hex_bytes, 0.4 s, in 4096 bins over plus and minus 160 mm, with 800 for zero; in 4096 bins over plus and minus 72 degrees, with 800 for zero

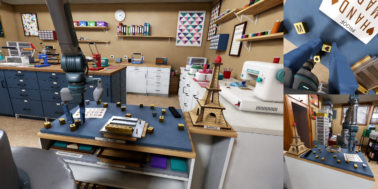R -257 306 572, 0 100 0, 94 -1 33, 26. Base. Camera 340, 1 30 96, 100 -3 0

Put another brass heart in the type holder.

8027FC8038088057FFC89800800800
